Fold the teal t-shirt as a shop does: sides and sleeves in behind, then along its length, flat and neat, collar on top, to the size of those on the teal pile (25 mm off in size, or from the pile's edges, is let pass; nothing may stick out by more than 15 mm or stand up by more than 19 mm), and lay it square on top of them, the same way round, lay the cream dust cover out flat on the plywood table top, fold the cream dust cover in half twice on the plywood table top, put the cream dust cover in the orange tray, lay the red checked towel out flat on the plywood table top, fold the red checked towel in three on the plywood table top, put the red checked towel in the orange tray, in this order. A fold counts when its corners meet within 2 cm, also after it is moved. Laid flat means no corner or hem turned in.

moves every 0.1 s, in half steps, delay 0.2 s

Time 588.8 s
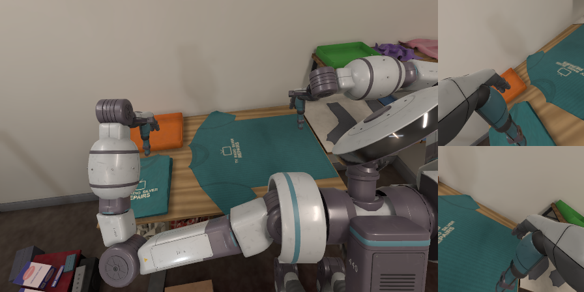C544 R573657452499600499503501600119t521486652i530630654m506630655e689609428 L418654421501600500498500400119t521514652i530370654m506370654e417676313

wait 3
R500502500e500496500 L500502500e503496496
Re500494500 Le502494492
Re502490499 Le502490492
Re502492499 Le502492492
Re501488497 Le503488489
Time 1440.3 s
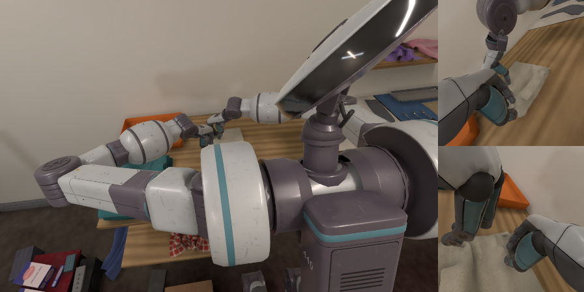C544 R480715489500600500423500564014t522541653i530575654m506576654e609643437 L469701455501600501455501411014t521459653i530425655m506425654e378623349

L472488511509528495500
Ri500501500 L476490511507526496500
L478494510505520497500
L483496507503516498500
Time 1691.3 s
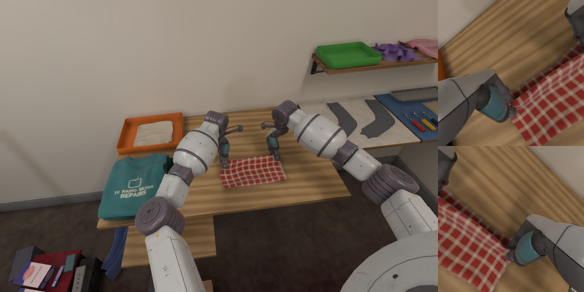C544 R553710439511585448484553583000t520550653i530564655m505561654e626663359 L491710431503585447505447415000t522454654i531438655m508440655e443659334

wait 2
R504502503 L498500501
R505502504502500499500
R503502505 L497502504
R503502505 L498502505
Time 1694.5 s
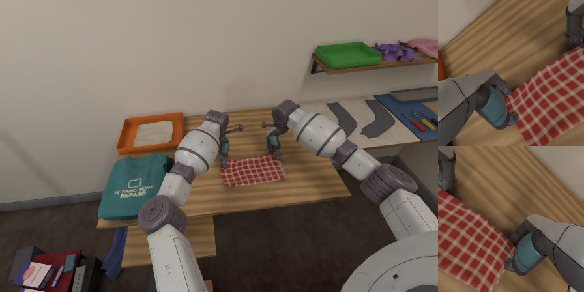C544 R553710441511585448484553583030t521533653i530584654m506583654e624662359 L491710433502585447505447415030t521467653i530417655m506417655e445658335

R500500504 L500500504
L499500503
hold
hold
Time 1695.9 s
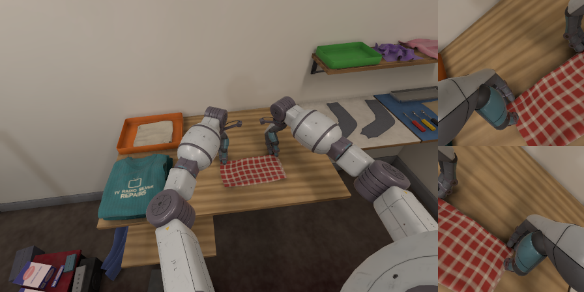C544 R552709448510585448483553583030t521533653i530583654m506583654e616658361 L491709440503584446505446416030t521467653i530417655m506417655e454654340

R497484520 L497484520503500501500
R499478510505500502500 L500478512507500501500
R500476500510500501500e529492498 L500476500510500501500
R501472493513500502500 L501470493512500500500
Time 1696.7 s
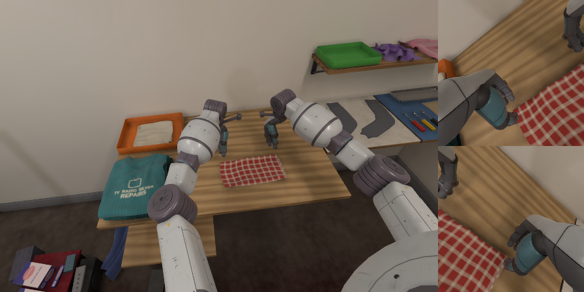C544 R551700453509589456483545588030t521533653i530583654m506583654e620654362 L490700445503589455505455411030t521467653i530417655m506417655e450652339

R501468486511500503500 L499470487512500500500e460494481
R501474486511500503500 L501474486512500500500
R501480486511500503500 L500480484511500499500
R500486484510500501500 L502486483509500500500
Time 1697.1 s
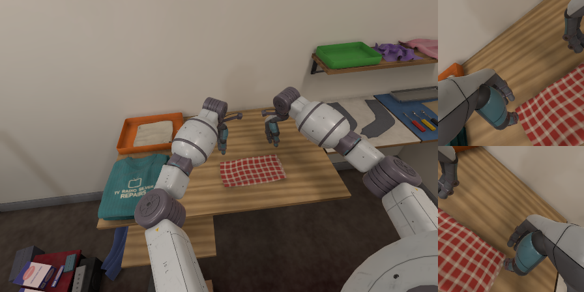C544 R551694450507593464482537591030t521533653i530583654m506583654e627655360 L490694443502593463506463407030t521467653i530417655m506417655e442651335

R501490481507500501500 L501488481507500501500
R502492478505498502500 L500490479507500501500
R503492477506498503500 L501492477506502499500
R503492473508498502500 L503494473506502499500
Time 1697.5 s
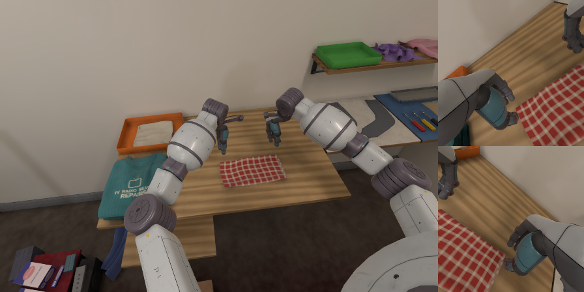C544 R552691447506595470482531593030t521533653i530583654m506583654e633656358 L490691439502595469506469405030t521467653i530417655m506417655e436652331

R505492472507500501500 L502494471507502501500
R503494469505500502500 L503492469507500501500
R504494466506500503500e536504487 L502492467507500501500
R504496463506498503500 L504496463506500499500
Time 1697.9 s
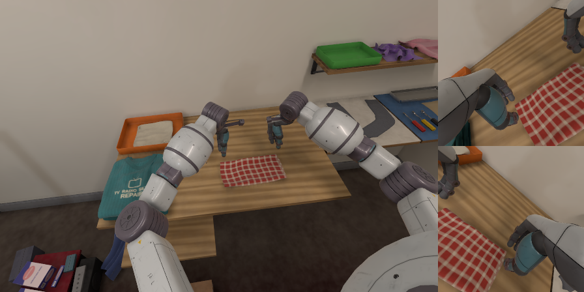C544 R552689442505597476480525595030t521533653i530583654m506583654e640659356 L491689434501597475505475403030t521467653i530417655m506417655e430654327

R506496462505498502500 L504498461506502499500
R503498464505498502500 L503498464506502499500e471504477
R503498469505500502500 L501496469504500500500e475498480
R502498476 L502498476503500501500
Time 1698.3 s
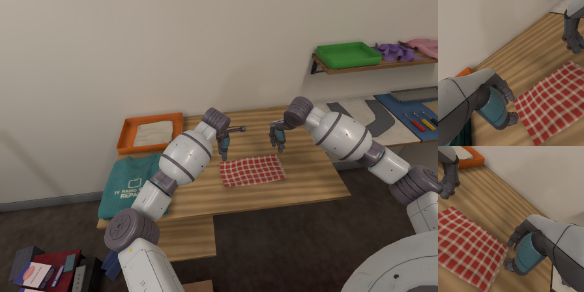C544 R553688435504598480479520596030t521533653i530583654m506583654e647660352 L491688427501598480504480402030t521467653i530417655m506417655e423656322

R503500485503500501500 L502500483503500501500
R502502492 L502502492
R501502497
hold
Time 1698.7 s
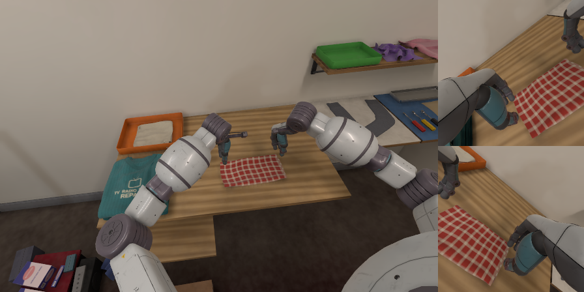C544 R554688430503599484479516596030t521533653i530583654m506583654e650661351 L492688422501599483504483402030t521467653i530417655m506417655e420656319

hold
R497504499t500502500i500497500m500497500 L502506499502500499500t500498500i500503500m500504500
R497510499504500500500t500504500i500496500m500496500 L504512500504500500500t500496500i500505500m500505500
R495520498508500502500i500496500m500496500 L504520500507500501500i500505500m500505500
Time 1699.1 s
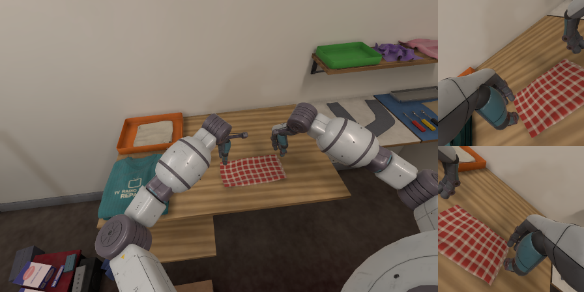C544 R554688430503599484479517596030t521533653i530583654m506583654e650661351 L492688423501599483505483402030t521467653i530417655m506417655e420657319

R495526498511500503500t500503500i500495500m500496500 L507526501510500501500t500497500i500505500m500505500
R494534497511500503500t500503500i500496500m500496500 L509534500513500499500t500497500i500504500
R494536497514500504500t500503500i500496500 L511538499516502500500t500497500
R494540497515500503500t500503500i500498500 L510540497516502500500t500497500
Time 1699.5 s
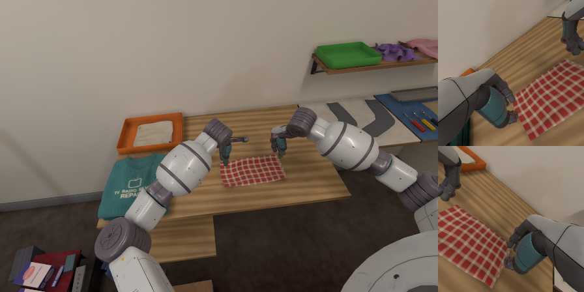C544 R553692430502599489479511597020t521537653i530578655m506578654e652665349 L493692423501599488505488401020t522463653i530423655m506423655e419660317

R495540496515500503500t501506499i500495499m500498500 L508540498516500500500t500495499i500504499m500503499
R495540496515498503500t500499500i500499500m500500501e520522482 L506542499516500500500t499500500i500499500m499500500e488524479
R496540497515498503500t500501500i500499500m500499500 L505540497514500501500t500499500i500501500m500501500
R497540499511500503500t500509497i500494498m500497498 L505540497512500500500i500498501m500499501
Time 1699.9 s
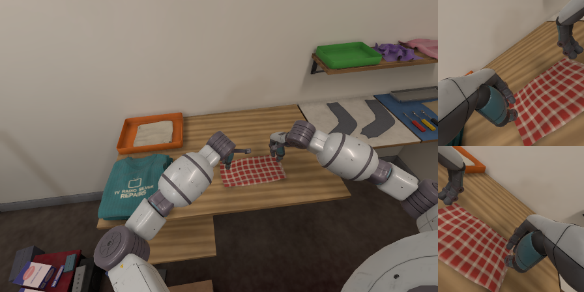C544 R552700430500600500479501598012t522542652i530573654m506575654e655670345 L495701423500600500504500400013t522459653i530427654m506426654e417666313

R499540498t500500501i500502501m500501500 L506540499i500499500m500499500
R499538498503500501500i500503501m500501501 L503538501
R498534501m500502501 L501532502
R498524501 L502526499
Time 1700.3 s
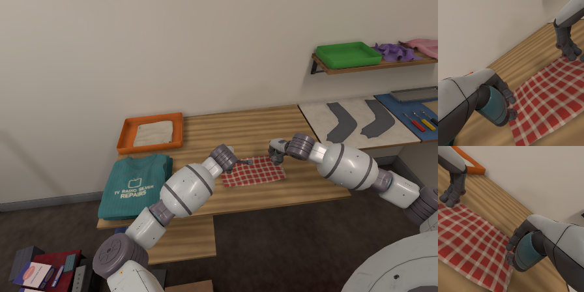C544 R551708430499600506479494598008t522544652i530572654m506574654e657675342 L496709423500600506504506400014t522459653i530425655m506425655e417671310

R500516500 L502518499
hold
hold
R500500500
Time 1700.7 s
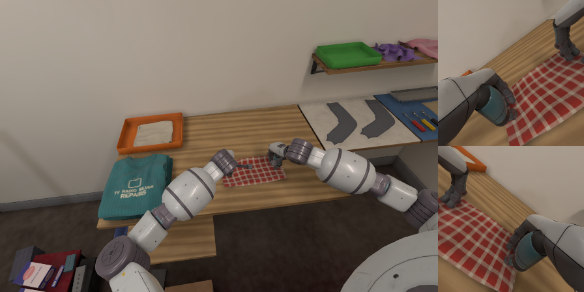C544 R551713430499600507479493597014t522541654i530575655m506575654e657677342 L496713423500600506504506400014t522459653i530425654m506425654e417673309

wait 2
R500502500 L500502500
R500504500 L500504500
R500504500
R500504500 L500504500
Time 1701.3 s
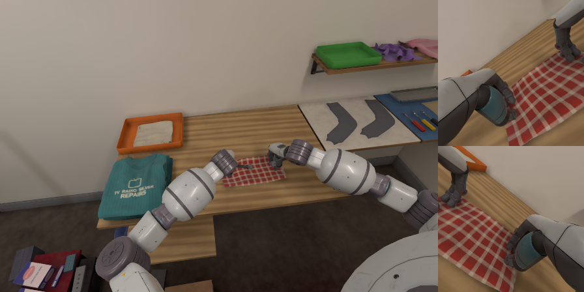C544 R551714430499600507479493597014t522541654i530575655m506575654e657677341 L496714423500600506504506400014t522459653i530425654m506425654e417673309

R500504500 L500504500
R500504500 L500504500
R500504500 L501504502
R500504500
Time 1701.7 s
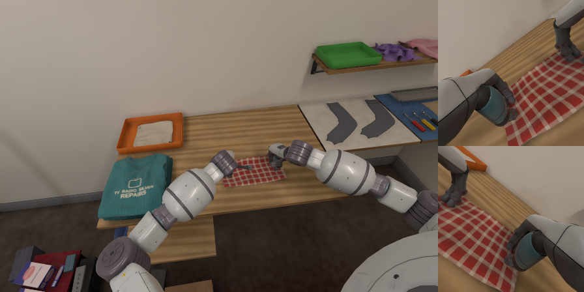C544 R551714430499600507479493597014t522541654i530575655m506575654e657677341 L496714423500600506504506400014t522459653i530425654m506425654e417673309

R500506500 L500504500
hold
Lt500501501
hold
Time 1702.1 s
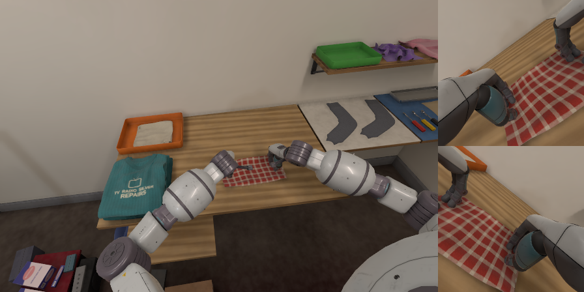C544 R551715430499600506479493597013t521541653i530575655m506575654e657677341 L496715423500600506504506400014t522458653i530425654m506424654e417673309

Rt500500499
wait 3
Lt499502500
R500502500t500500501 L499506498
R501504497 L500504496
R501504493 L501504493
R501504490 L501504490t499503501
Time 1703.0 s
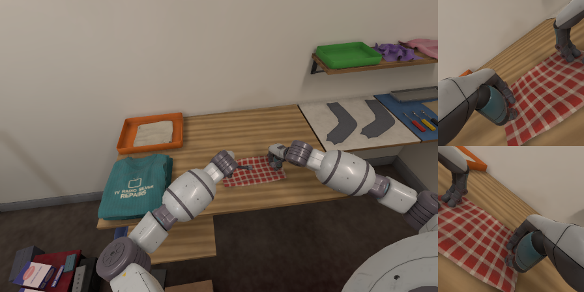C544 R551715430499600506479493597013t521541653i530575655m506575654e657677341 L496715423500600506504506400013t521458653i530425654m506424654e417674309

R501504486t501497501 L501506486
R502506483 L502506483t500504501
R502506478t501496501 L502506478
R502506476 L502506476
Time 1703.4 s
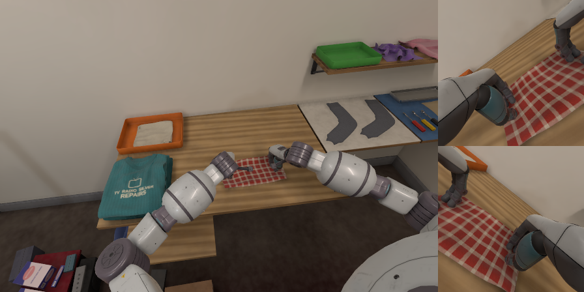C544 R551715428499600507479493597012t521543653i530575655m506575654e658678340 L496715421500600506504506400013t521458653i530425654m506424654e416674308

R503506473t500495501 L502506476
R503506473 L502506476t501505501
R503508473t500494501 L502506476
R502508476 L502506476
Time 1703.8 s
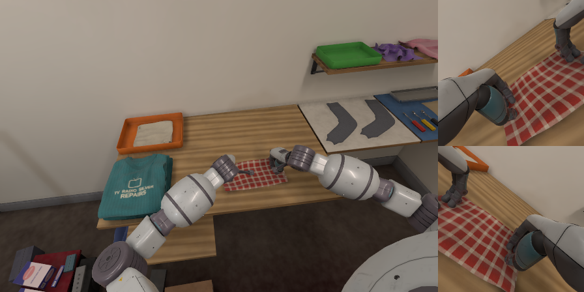C544 R552715423499600507479493597012t522543653i530575655m506575654e660679338 L497715416500600506504506400014t521458653i530425654m506424654e414675306

R501506474t500494501 L502508476
R503506473t500494501 L502508476
R503508473t500494501 L502506476
R504508475 L502506476
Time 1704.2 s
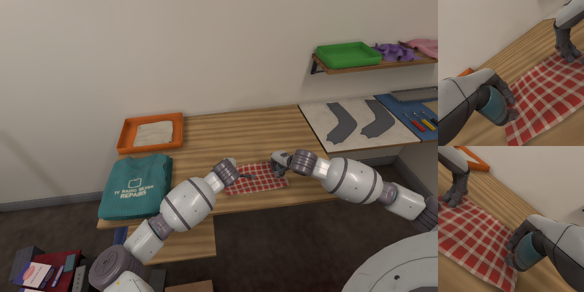C544 R552715418499600507479493597013t521541653i530575655m506575654e662679337 L497715411500600507504507400014t522459653i530425654m506424654e413675303

R502506476 L502508476
R503506473t500494502 L502508476
R503508473 L501508474
R503508473 L501506474t500505501
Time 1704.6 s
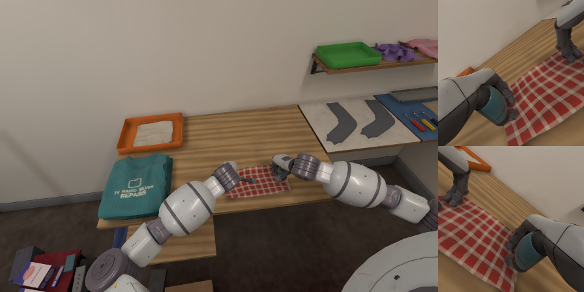C544 R553715413499600507479493597014t521541653i530575655m506575654e664680335 L498715407500600507504507400014t522459653i530425654m506424654e411676301

R502508476 L502506476
R501506474 L502508476
R503508473 L502508476
R503508473 L502506476
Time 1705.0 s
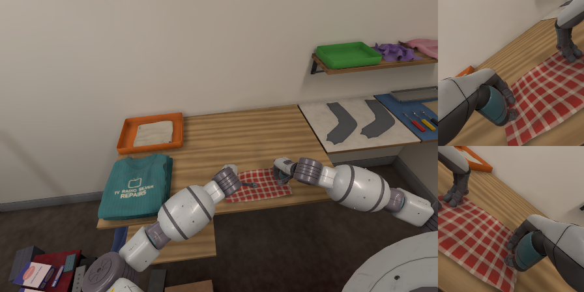C544 R553715408499600507479493597014t521540654i530575655m506575654e666681333 L498715402500600507504507400015t522460653i530425654m506425654e409677299

R504508475 L502506476t499504501
R504508475t501496501 L502506476
R503506473 L502506476
R503506473 L502506476
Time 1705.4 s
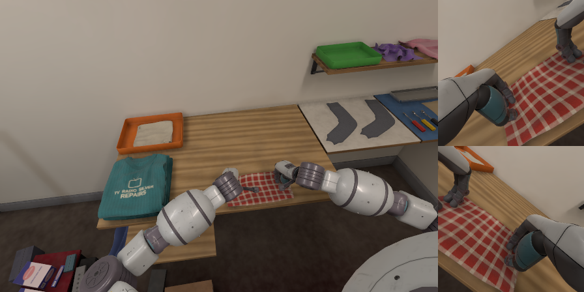C544 R554714403499600507479493597014t521540654i530575655m506575654e668681331 L499715397500600506504506400015t521459653i530425654m506424654e408677296

R501508474 L501506474
R501508474t500496500 L503506473
R503506473 L502506476
R503506473 L502506476
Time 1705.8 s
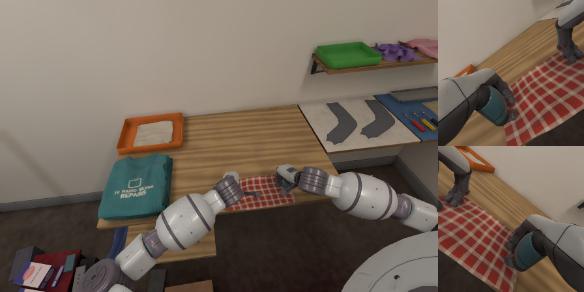C544 R554715398499600507479493597014t522541654i530575655m506575654e670682330 L499715392500600507504507400015t521460653i530425654m506424654e406678294

R504506475 L502506476
R501506474 L502506476t501504502
R502506476 L502506478
R502506478 L501506481
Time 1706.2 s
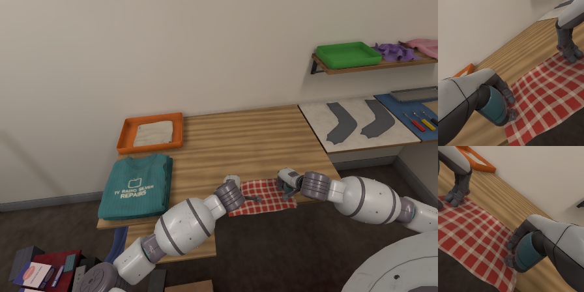C544 R555715392499600507479493597014t522540653i530575655m506575654e671683328 L500715387500600507504506400015t521459653i530425654m506424654e405678292

R502506483498500501500t500497501 L502508483
R502506487 L501506486
R501506490 L501506490t500505500
R501506493 L501506493
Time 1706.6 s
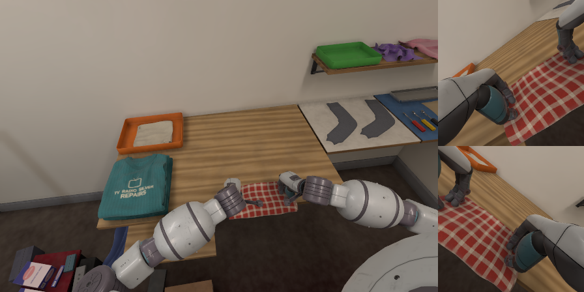C544 R555715389498600506479493598014t522540653i530575655m506575654e672683327 L500715383500600507504507400014t522459654i530425654m506424654e404678291

R500506496
Rt500496502
hold
hold
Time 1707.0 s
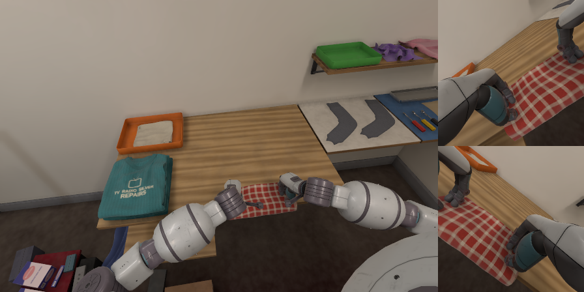C544 R555715387498600506479494598013t522541653i530575655m506575654e673683326 L500715382500600506504506400015t522460653i530425654m506425654e404678290

Lt500503501
Rt500495501
hold
Rt499494501
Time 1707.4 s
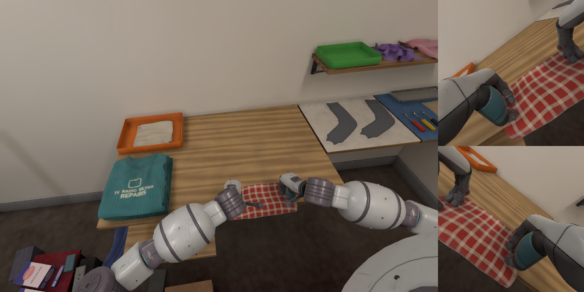C544 R555715387498600506479494598013t522542654i530575655m506575654e673683327 L500715382500600506504506400015t522460653i530425654m506424654e404678290

Lt499502500
Rt499494500
hold
hold
R500496500t500495501
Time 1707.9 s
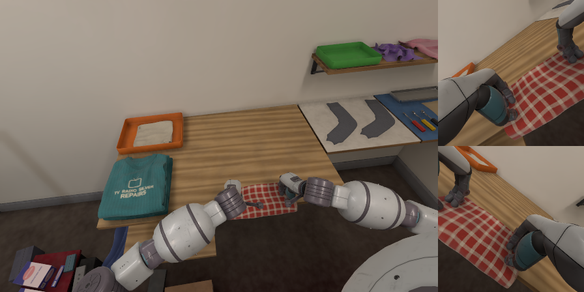C544 R555715387498600506479494598014t521541653i530575655m506575654e673683327 L500715382500600506504506400015t521460653i530425654m506424654e404678290

R501492497
R501488497t500497501
R500486500t500503500
Rt500504499 Lt500501501
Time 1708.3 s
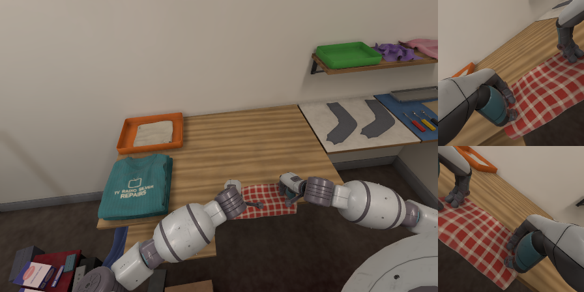C544 R555714387498600506479494598018t521536654i530575655m506575654e673683327 L501715382500600506504506400015t521460653i530425654m506424654e404678290

Rt500504499
hold
R500500500t500501500
hold
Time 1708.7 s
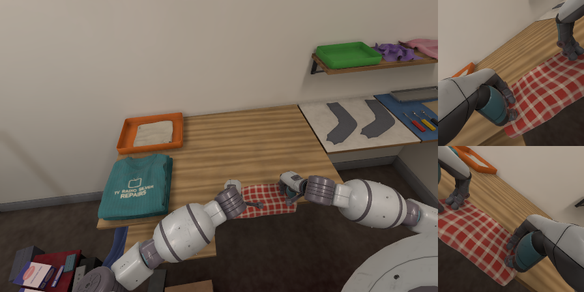C544 R555712387498600506479494598015t521540653i530575655m506575654e672682327 L501715382500600506504506400015t521460654i530425654m506424654e404678290

hold
hold
hold
R501490497504498500500i500501500m500501500
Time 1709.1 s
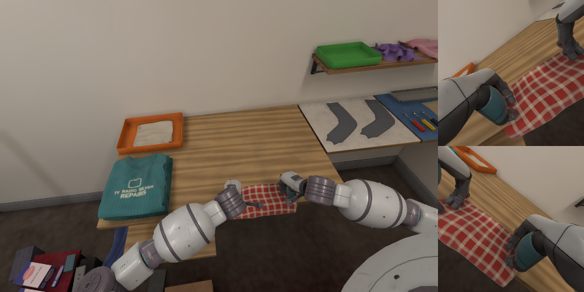C544 R555712387498600506479494598014t521540653i530575655m506575654e672682327 L501715382500600506504506400015t521460654i530425654m506424654e404678290

R502478495508496502500t500496500i500504500m500504500
R502472487514494504500t500493500i500507500m500507500 Lt500501500
R505476481518494504500t500490500i500510500m500510500
R506488474525496507500t500489500i500511500m500511500
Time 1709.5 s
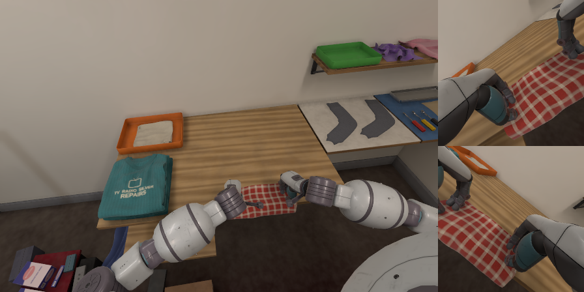C544 R556709386497599510477490597018t521539653i530577655m506578654e674681326 L500715382500600506504506400015t521460654i530425654m506424654e404678290

R505498468530498508500t500488500i500511500m500511500e535510460
R504504463533498509500t500488500i500511500m500511500
R505504460533498509500t500488500i500511500m500511500
R506506458530498508500t500488500i500511500m500511500
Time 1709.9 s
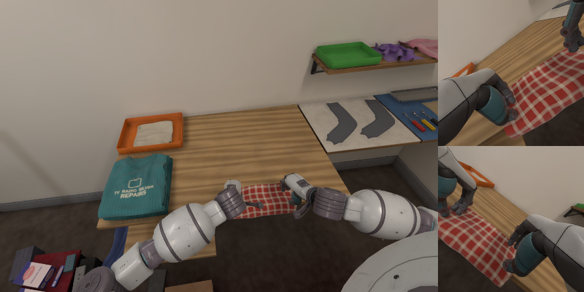C544 R557706382493596528476471593045t521525653i530591655m506591654e681683318 L501715382500600506504506400015t521460653i530425654m506424654e404679290

R506506458531498510500t500489500i500511500m500511500
R505506460533498509500t500489500i500511500m500510500
R505508460533498509500m500507500e522522446 Lt499500500
R504508463533498509500e519520448
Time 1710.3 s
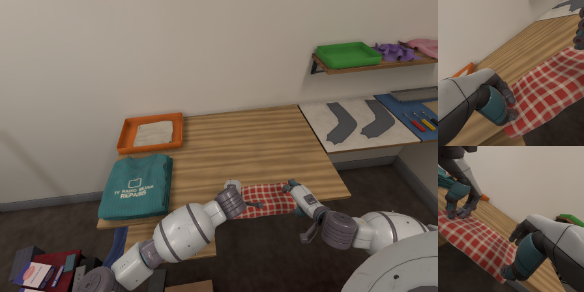C544 R558707374486586548477450583073t521511653i530605655m506605654e687688307 L500715382500600506504506400015t521460653i530425654m506424654e404679290

R503508469533498509500e517520449
R503510473533498509500e514522451
R502512476533498509500
R504516479531498510500
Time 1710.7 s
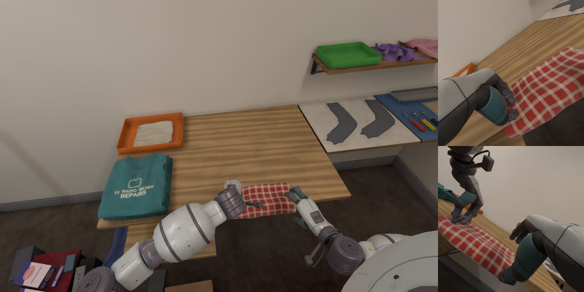C544 R558707368481572567480431569084t521506653i530610655m506610654e691692297 L501715382500600506504506400015t521459653i530425654m506424654e404678290

R504522482531498510500 Lt500501500
R503528485531498510500
R501532486533498509500
R501536486533498509500e491526475
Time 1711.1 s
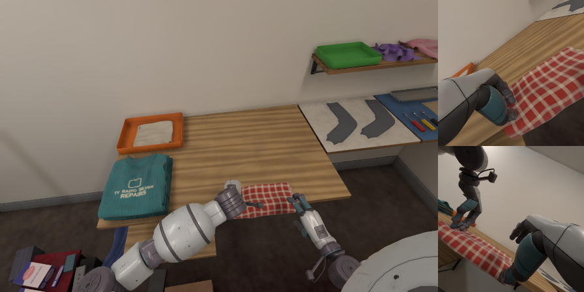C544 R559709364476554580485416552084t521505653i530610655m506610654e692697288 L501715382500600506504506400015t521459653i530425654m506424654e404679290

R502540487531498510500e487526482
R503544489531498510500e482528485
R502544492531498510500e477532488
R501542493528498509500e475532493
